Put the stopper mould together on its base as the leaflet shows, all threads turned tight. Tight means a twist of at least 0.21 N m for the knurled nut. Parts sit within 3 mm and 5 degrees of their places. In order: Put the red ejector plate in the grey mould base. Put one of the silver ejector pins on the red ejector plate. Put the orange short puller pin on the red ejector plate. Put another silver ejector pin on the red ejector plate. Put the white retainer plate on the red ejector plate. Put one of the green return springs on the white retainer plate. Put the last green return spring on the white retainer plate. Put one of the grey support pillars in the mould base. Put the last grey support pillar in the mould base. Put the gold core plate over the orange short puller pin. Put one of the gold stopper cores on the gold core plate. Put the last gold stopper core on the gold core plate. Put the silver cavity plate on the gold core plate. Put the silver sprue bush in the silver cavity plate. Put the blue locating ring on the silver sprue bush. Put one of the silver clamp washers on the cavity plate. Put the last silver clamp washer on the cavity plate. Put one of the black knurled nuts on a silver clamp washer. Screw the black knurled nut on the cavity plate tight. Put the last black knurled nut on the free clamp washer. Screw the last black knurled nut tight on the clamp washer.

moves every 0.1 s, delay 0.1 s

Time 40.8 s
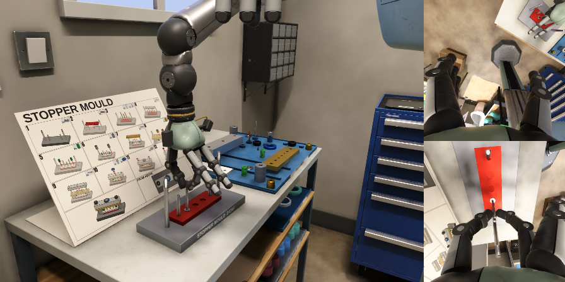C519 R487579414506600497581494442004t500489645i523598633m500510646r477600632e520471469 L510493346500600499516501599126t500576645i523426647m500426647r477426647e543406280

hold
Ri500502499m500499500
Rt500501500i500501500
R501499501t500499500m500501500
hold
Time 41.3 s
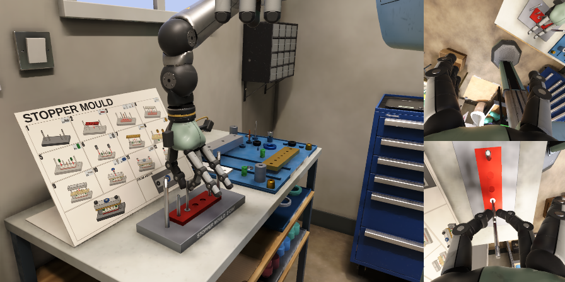C519 R487579414505600498581495442004t500489645i523599632m500510647r477600632e520471469 L510493346500600499516501599126t500576645i523426647m500426647r477426647e543407279

Rt500498500m500501500
Rm500502500
Rt500496500i500501499m500504500
Rt500495500i500503497m500504500r500502499
Ri500504496r500502498
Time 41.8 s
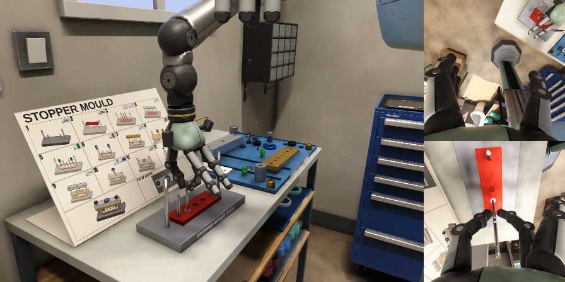C519 R487579414505600498581494442010t500486645i523597634m500513647r477600632e520471469 L510493346500600499516501599126t500576645i523426647m500426647r477426647e543407279

Ri500504497r500502498
Ri500503498m500501500r500502498
Ri500504496r500503497
R501498501i500503497
R502492502i500504496r500504497
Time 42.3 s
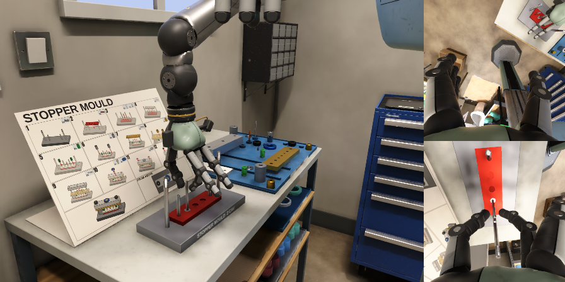C519 R487579414505600498581494442016t500482645i523599633m500516647r477600632e520471469 L510493346500600499516501599126t500576645i523426647m500426647r477426647e543407279

R502484504i500504496
R503476511r500502498
R504471522
R506480535
R507492546500500501500e510490536
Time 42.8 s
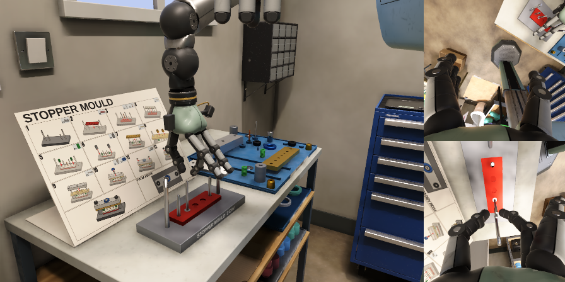C519 R488568421505600498581495442016t500482645i523598633m500516647r477603629e522464480 L510493346500600500516501599126t500576645i523426647m500426647r477426647e543406280

R508500551i500504496e514494538
R508502553500500501500e517494538
R509503553e518496536
R509502553501500501500
R509502553i500504496
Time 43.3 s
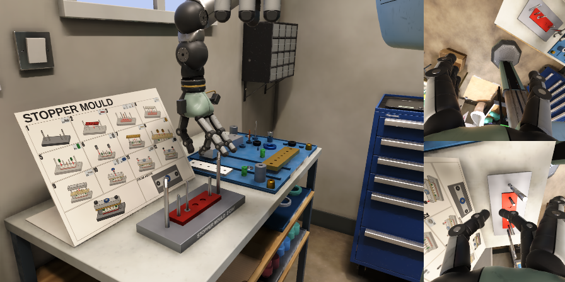C519 R492569449504600498581496442016t500482645i523598633m500516647r477602629e533461501 L510493346500600499516501599126t500576645i523426647m500426647r477426647e543407279

R510502552
R512503552500500501500
R512503553
R513503552i500504496
R515502551e526497523
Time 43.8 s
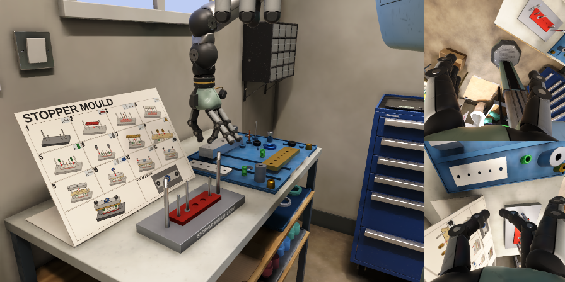C519 R498570478502600498581497442016t500482645i523597634m500516647r477602629e549460519 L510493346500600499516501599126t500576645i523426647m500426647r477426647e543407279

R516502551e527496521
R517502549e527497519
R520502549i500504497e527498518
R521502548
R523502547
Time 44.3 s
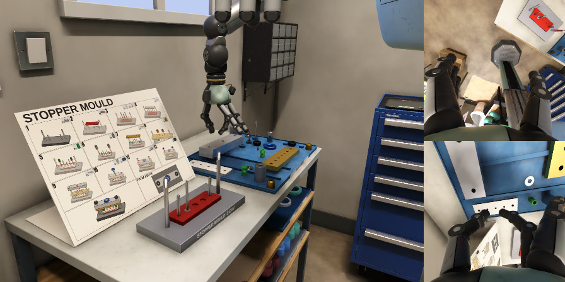C519 R508572505503600498581497442016t500482645i523598633m500516647r477602629e566459530 L510493347500600499516501599126t500576645i523426647m500426647r477426647e543407279

R525502547i500504496
R527502546500500499500
R529502545500500498500i500504497
R530502544499501498500i500502498
R530502543i500503497
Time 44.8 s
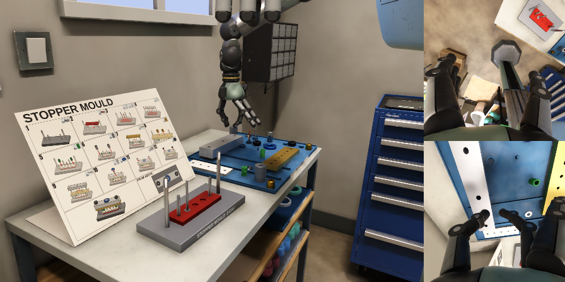C519 R522573531504600497581495442016t500482645i523601631m500516647r477602629e582460536 L511493347500600499516501599126t500576645i523426647m500426647r477426647e543406280

R530502542500500499500
R529502540500500499500
R526505535500500499500
R520508528500500499500
R513511517500500499500e499507499
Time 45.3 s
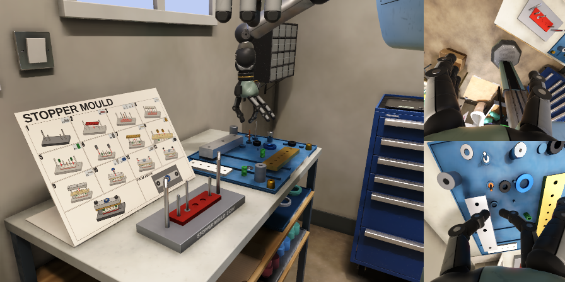C519 R538576553506600496581492442016t500482645i523603629m500516647r477602629e591461538 L511493347500600499516501599126t500576645i523426647m500426647r477426647e543406280

R507512508e496509499
R503510502
R501505500
R501501499
hold
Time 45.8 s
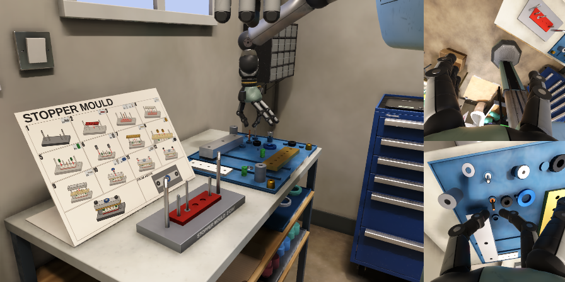C519 R540581557507600496581492442016t500482645i523603629m500516647r477602629e590464538 L510493347500600499516501599126t500576645i523426647m500426647r477426647e543406280

R501499498
hold
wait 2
R500499498
R500498497
R500498497
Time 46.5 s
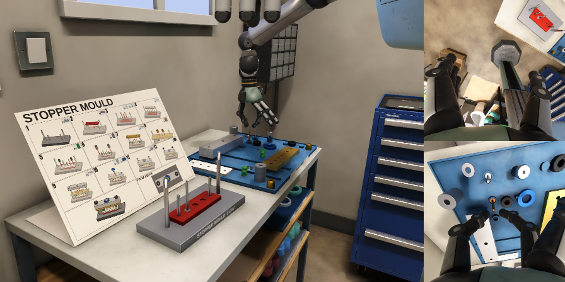C519 R540582556507600496581492442016t500482645i523603629m500516647r477602629e590464537 L510493347500600499516501599126t500576645i523426647m500426647r477426647e543406280

hold
hold
hold
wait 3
R501505498
R501512498
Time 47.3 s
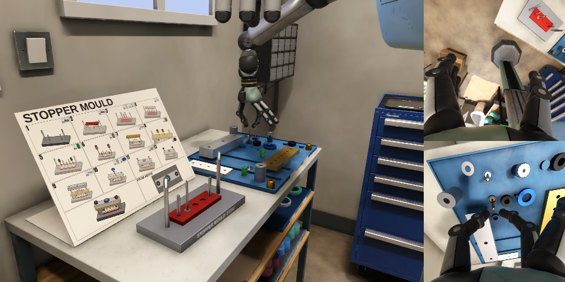C519 R540583556507600496581492442016t500482645i523603629m500516647r477602629e590464537 L511493347500600499516501599126t500576645i523426647m500426647r477426647e543406280

R501515499
R501513499500500500500
R501509499
R501505499
R501501499
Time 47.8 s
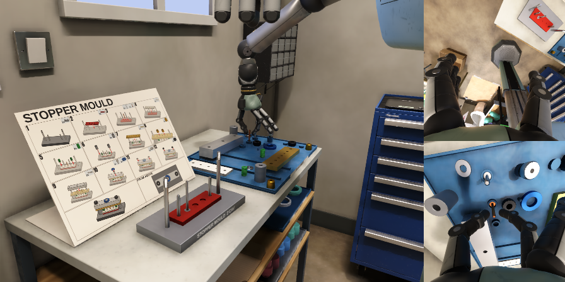C519 R540589556507600495581491442016t500482645i523603629m500516647r477602629e586467536 L510493347500600499516501599126t500576645i523426647m500426647r477426647e543406280

hold
hold
hold
Rt500504500m500496500
Rt500506500m500495500
Rm500495500
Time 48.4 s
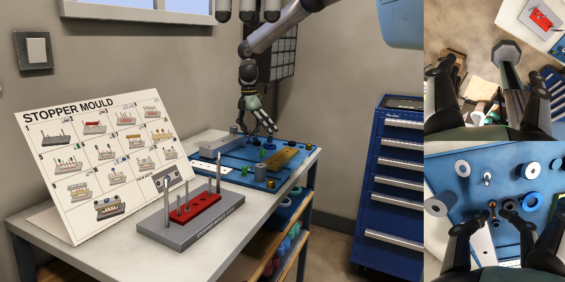C519 R540589556507600495581492442011t500485645i523603629m500513647r477602629e586467536 L510493347500600499516501599126t500576645i523426647m500426647r477426647e543406280

Rt500506500m500495500
Rt500506500m500495500
Rt500506500m500495500
Rt500501499i500499501m500498499r500499501
Ri500497502r500498502
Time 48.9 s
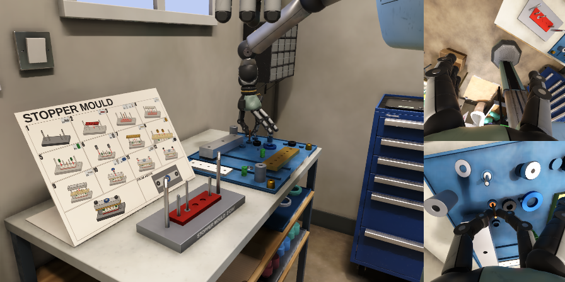C519 R540589556507600495581492442003t500490646i523603629m500510648r477602629e586467536 L511493347500600499516501599126t500576645i523426647m500426647r477426647e543406280

Ri500497503m500497498r500497503
Ri500497502
Ri500498502r500499501
R501495499
R501488499
